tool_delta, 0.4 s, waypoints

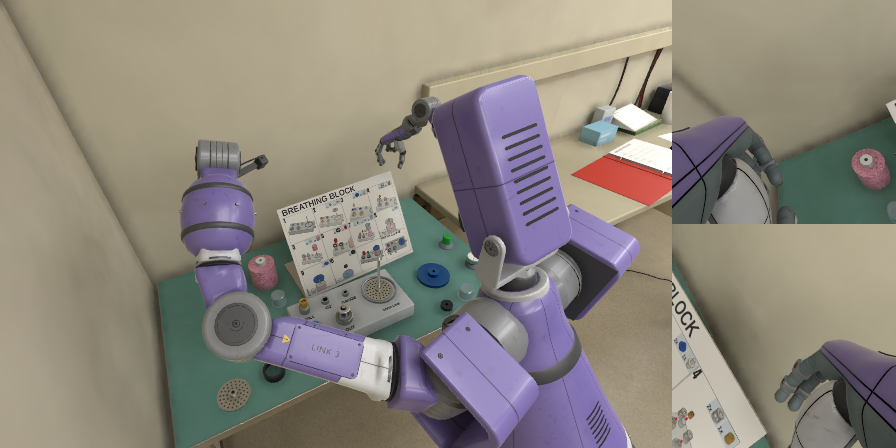R 146 617 1125, 0 100 -1, -85 1 53, 49, tips 14 15 125, 24 79 126, 7 79 125, -10 40 66. L -281 487 671, 0 100 0, 64 0 -76, 12, tips 17 -28 106, 17 -66 108, 6 -43 74, -10 -41 66. Base. Camera 910, -4 61 79, 100 7 0

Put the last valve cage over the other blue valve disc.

R458499650499499530500t500500500i500500500r500500499 L500500500t500501500i500501500m500500500r500500499
